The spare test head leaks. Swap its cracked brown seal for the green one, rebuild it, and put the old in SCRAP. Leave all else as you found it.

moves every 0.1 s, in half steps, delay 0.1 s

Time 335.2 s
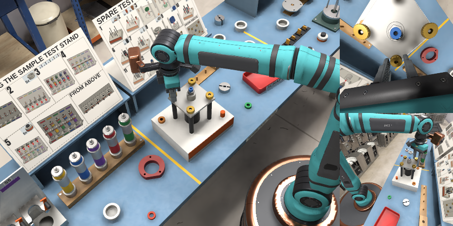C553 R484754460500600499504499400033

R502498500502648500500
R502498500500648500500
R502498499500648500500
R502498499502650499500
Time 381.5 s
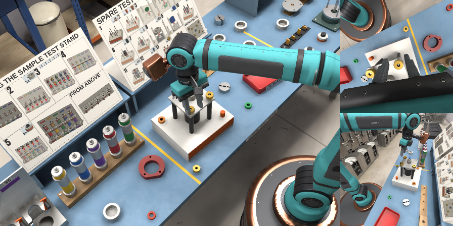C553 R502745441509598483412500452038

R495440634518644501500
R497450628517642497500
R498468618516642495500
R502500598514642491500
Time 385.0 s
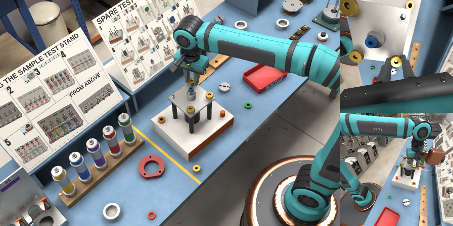C553 R501754474500600500407500537024

R502498499500356500500
R502498500500358500500
R502498498500358500500
R503498499500356500500
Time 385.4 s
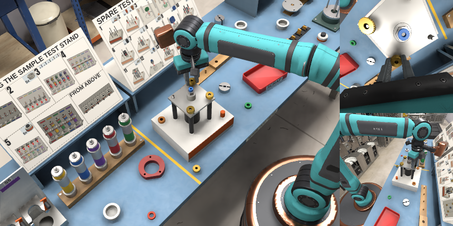C553 R501754474500600500409500459024

R503498499500356500500
R501498499500356500500
R502498499500358500500
R502498499500358500500
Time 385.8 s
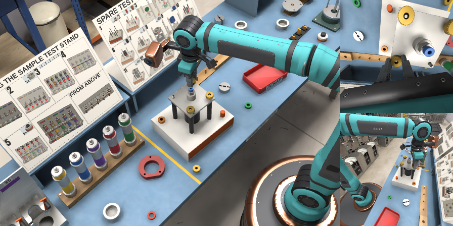C553 R501754474500600500467500406024

R502498500500356500500
R502498500500356500500
R502498498500356500500
R503498499500358500500
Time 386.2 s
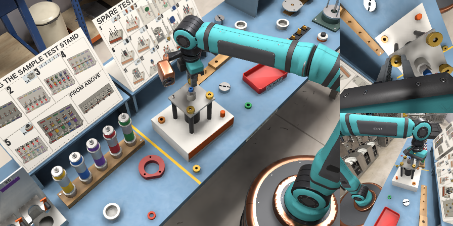C553 R501754474500600500545500411024

R503498499500358500500
R503498500500356500500
R502498499500356500500
R502498499500356500500
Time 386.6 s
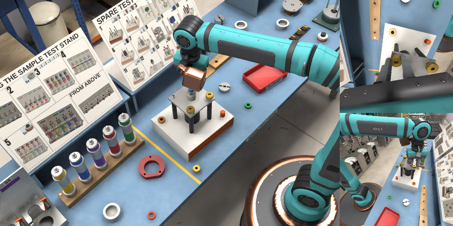C553 R501754474500600500595500470024

R502498500500358500500
R502498500500358500500
R502498500500364500500
R503498499500394500500
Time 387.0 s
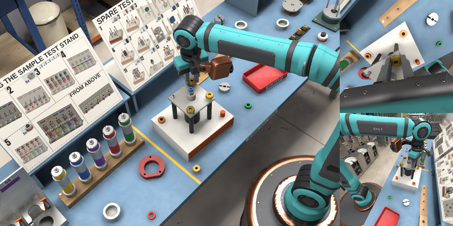C553 R501754474500600500588500548024

R503498499500434500500
R501498499500468500500
hold
hold
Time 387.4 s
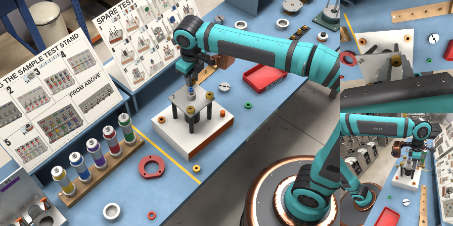C553 R501754474500600500564500577024

hold
hold
R502498499500500500515
R502498499500500500509
hold
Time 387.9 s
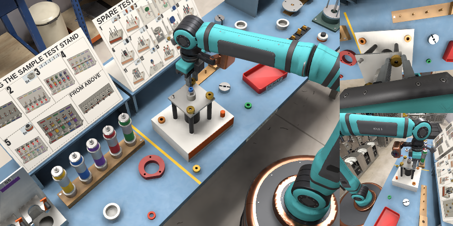C553 R501754474500600500563500578037

hold
R503498500500526500500
R503498500500570500500
R503498500500612500500
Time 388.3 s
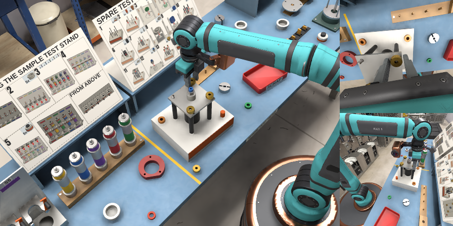C553 R501754474500600500568500574033

R501498499500636500500
R501498498500644500500
R501498498500648500500
R502498498500648502500
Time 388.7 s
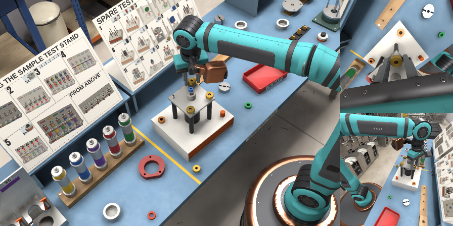C553 R501754474500600500600500509033

R502498500500650502500
R502496500500648502500
R502496499500648500500
R502498499500648500500
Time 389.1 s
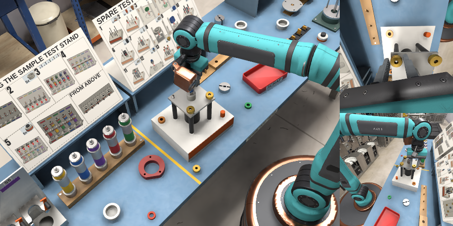C553 R501754474500600500574500432033

R501498498500648503500
R503498499501650503500
R502498499501650502500
R502498498500648500500
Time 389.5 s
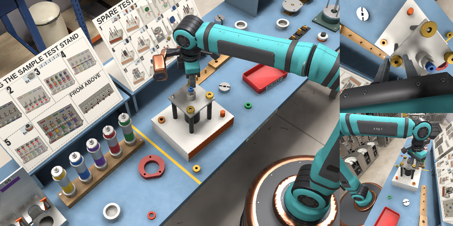C553 R501754474500600500499500400033

R502498500500648500500
R502498499500648500500
R502498499503648501500
R501498499503648500500
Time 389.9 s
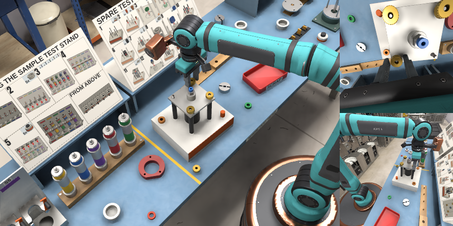C553 R501754474500600499426499433033

R501498498503648499500
R501498498500648500500
R502498498500648500500
R502498500500650500500
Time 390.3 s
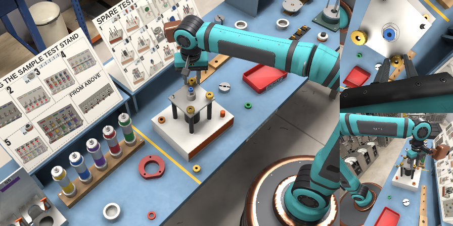C553 R501754474500600500400500510033

R502498500500650498500
R502498499499650498500
R502498499499648498500
R501498498501628498500
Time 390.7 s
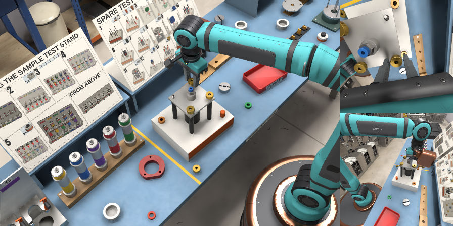C553 R501754474499600500441500581033

R501498498501592498500
R501498498501552498500
hold
R502498500
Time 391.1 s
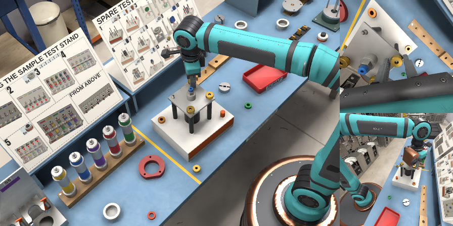C553 R501754474500600500488500599033

hold
R502496500500500500467
hold
hold
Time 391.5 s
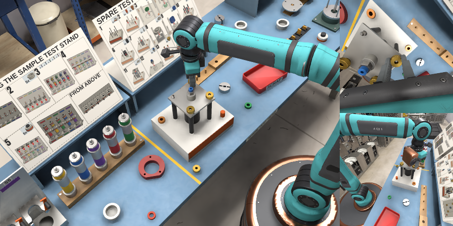C553 R501754474500600500489500599024

hold
R502496498500476502500
R502496498500432502500
R502496498500388500500
R502496499500364500500
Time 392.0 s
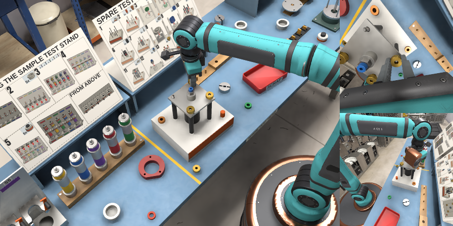C553 R501754474500600500470500595024

R503496499500354500500
R503496500500352500500
R501496499500352500500
R502496499500352500500
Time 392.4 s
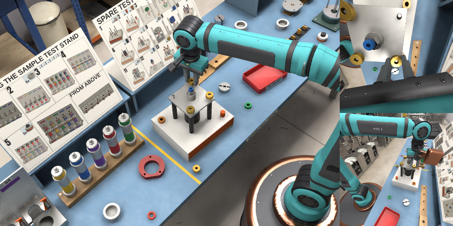C553 R501754474500600500410500544024

R502496499500352500500
R502496500500352500500
R502496498500352500500
R502496499500352500500
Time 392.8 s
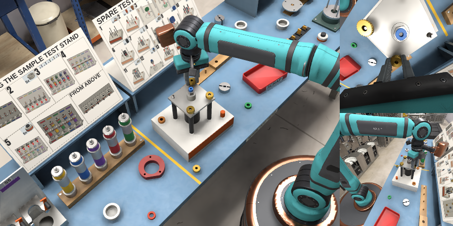C553 R501754474500600500407500464024

R503496499500350500500
R503496500500350500500
R502496499500350500500
R502496499500352500500
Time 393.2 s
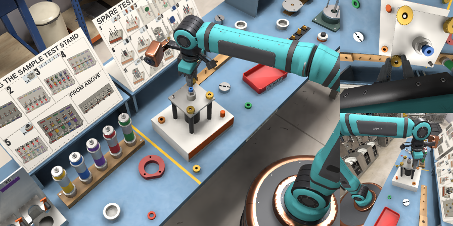C553 R501754474499600500465500406024

R502496500500352500500
R502496500500352500500
R502496498500352498500
R503496499501352498500
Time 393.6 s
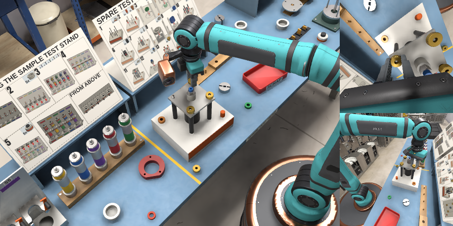C553 R501754474499600500545500411024

R503496499501352498500
R501496499501350499500
R502496499502350499500
R502496499502350499500
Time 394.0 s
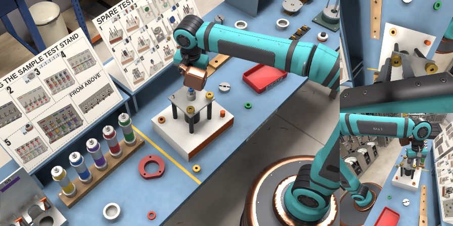C553 R501754474500600500597500474024

R502496500502352500500
R502496500502352500500
R502496499502372501500
R503496499502408501500
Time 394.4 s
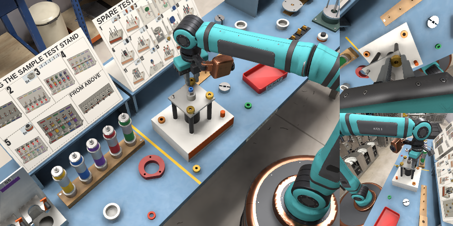C553 R501754474500600500584500554024

R503496500502448501500
R501496499500476500500
hold
hold
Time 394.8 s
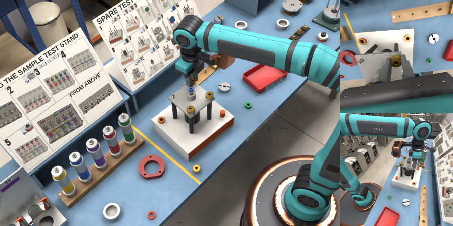C553 R501754474500600500563500577024

hold
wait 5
R502496499501500502515
R502496499501500502509
hold
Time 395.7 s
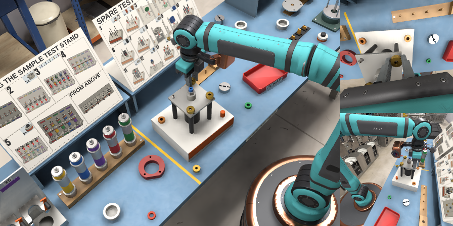C553 R501754474500600500563500578035

R502498499
R502498499500524500500
R502498499500570500500
R501498499500612500500
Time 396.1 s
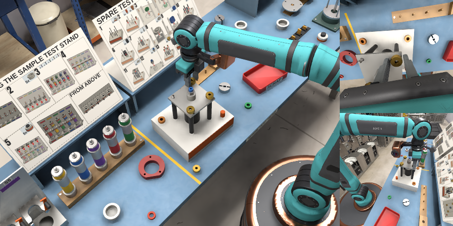C553 R501753474500600500565500576033

R501498499500636500500
R503498499500644500500
R503498499497648501500
R502498498498650502500
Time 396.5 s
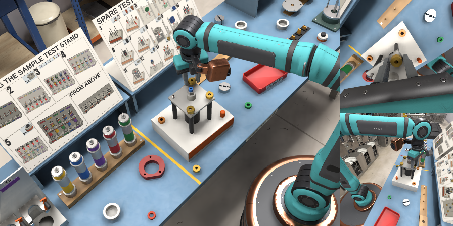C553 R501753474500600501598500520033

R502498498498650502500
R502498500500648500500
R502498499500648500500
R502498499500648500500
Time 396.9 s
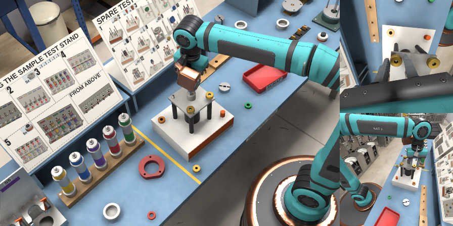C553 R501753474500600500580500440033

R501496498502648501500
R503496499502648501500
R502496499501648502500
R502498500502648502500
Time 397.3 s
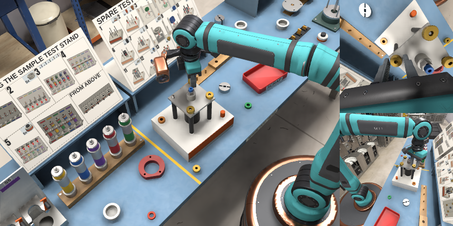C553 R501753474501600500510500401033

R502498500500650502500
R502498499500650500500
R502498499500648500500
R501498499501648499500
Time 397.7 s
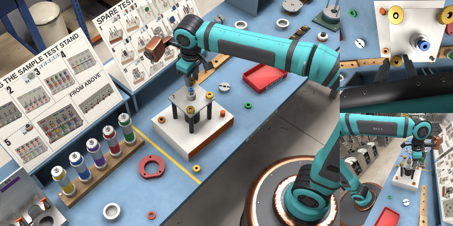C553 R501753474500600499433499426033

R501498498503648499500
R501498498503648499500
R502498498502648500500
R502498500500648500500
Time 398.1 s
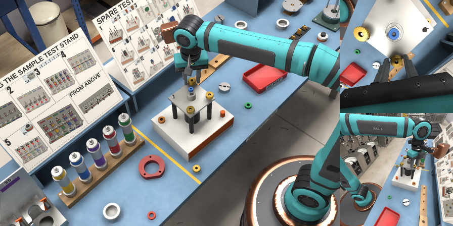C553 R501753474500600500400500500033

R502498500500648500500
R502498499499650498500
R502498499499650498500
R501498498498628499500
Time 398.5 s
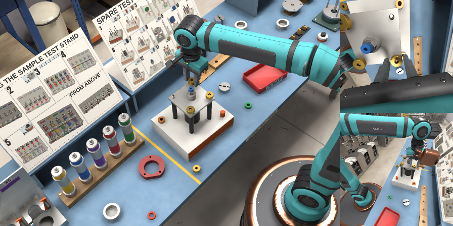C553 R501753474499600500433500574033

R501498498500592500500
R503498499501552498500
hold
hold
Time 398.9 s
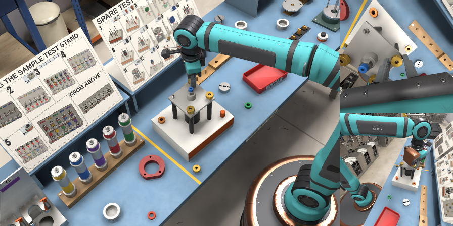C553 R501753474499600500486500599033

R500498500500502500500
R500498500500500500467
hold
R502498498
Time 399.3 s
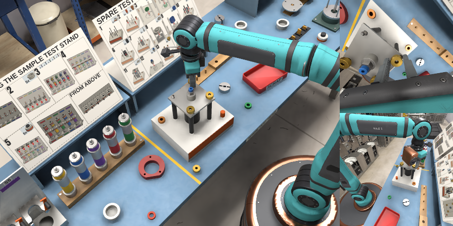C553 R501753474500600500490500599024

hold
R502498498500476500500
R502498498500430500500
R502498498500388500500
R502498499500364500500
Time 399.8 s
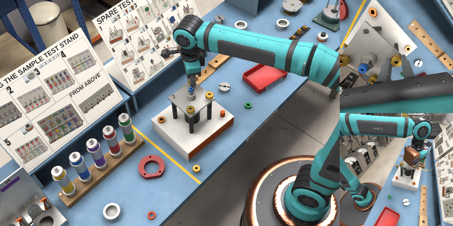C553 R501753474500600500478500597024

R503498499500356500500
R501498498500352500500
R501498499500352500500
R502498499500352500500
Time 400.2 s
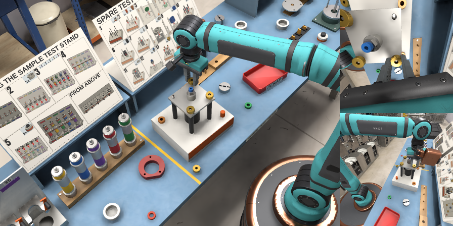C553 R501753474500600500415500553024

R501498497500352500500
R502498498500350500500
R502498498500350500500
R502498499500352500500
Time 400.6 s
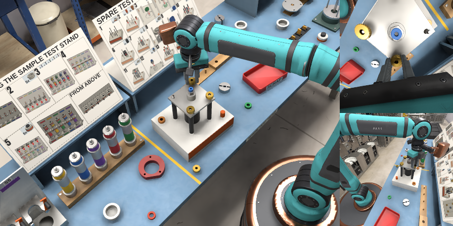C553 R501753474500600500404500473024

R501498498500352500500
R501498498500352500500
R502498499500352500500
R502498499500352500500
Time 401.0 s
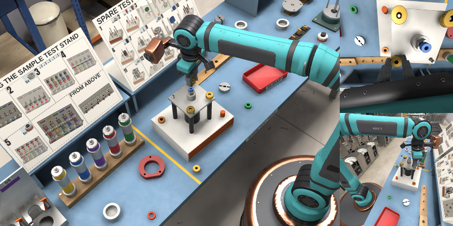C553 R501753474500600500455500411024

R501498498500352500500
R502498498500350500500
R502498498500350500500
R501498498500350500500
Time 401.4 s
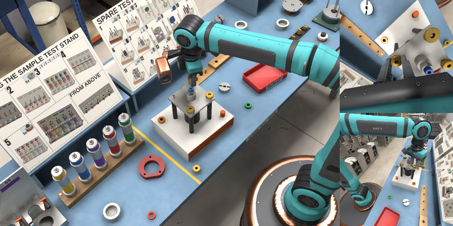C553 R501753474500600500536500407024

R501498498501352498500
R501498499501352499500
R502498499500352500500
R501498497500352500500
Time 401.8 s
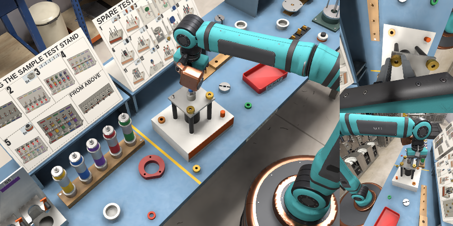C553 R501753474500600500593500464024

R502498498500352500500
R502498498502350500500
R502498499502372501500
R501498498500408500500
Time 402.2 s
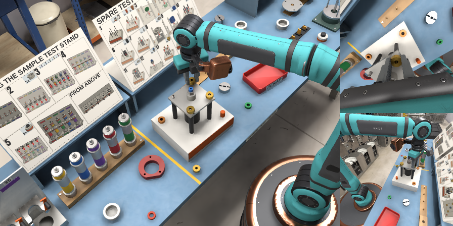C553 R501753474500600500589500545024

R501498498500448500500
hold
R502498499501490502500
hold
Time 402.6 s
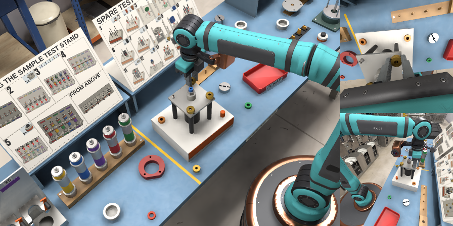C553 R501753474500600500564500577024

hold
hold
R503498498500500500514
R502498499500500500509
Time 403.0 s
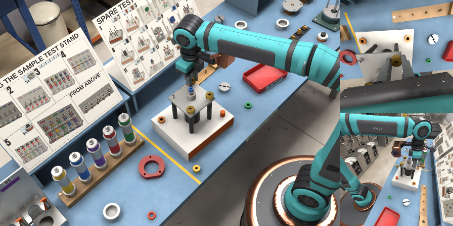C553 R501753474500600500563500578024

hold
hold
R502498499501508502500
R502498499501546502500
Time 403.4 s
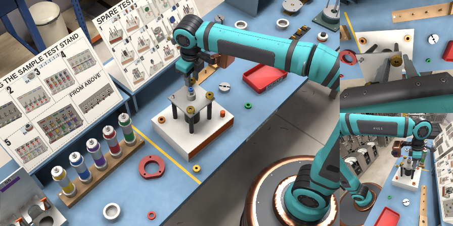C553 R501753474500600500563500578033

R503498498500592500500
R501498499500626500500
R501498498500642500500
R501498498500648500500
